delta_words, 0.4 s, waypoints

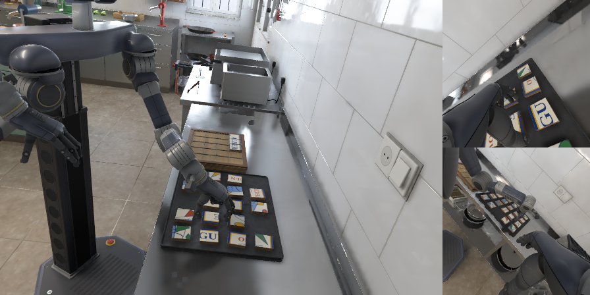R -371 442 709, 0 100 0, 97 0 26, 96, tips 15 -12 123, 21 106 124, 4 106 125, -13 107 122, -28 104 102. L 54 657 815, 1 100 1, -99 1 -12, 72, tips 15 -3 124, 24 -90 125, 6 -90 125, -10 -40 66, -21 -39 59. Base. Camera 715, 6 45 89, 99 -12 0

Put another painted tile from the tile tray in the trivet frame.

R right 0 L left 6 down 21 near 40 cw 6 tipleft 1 open 1t500500500i500500500m500500500r500500500l500500500 B500500500
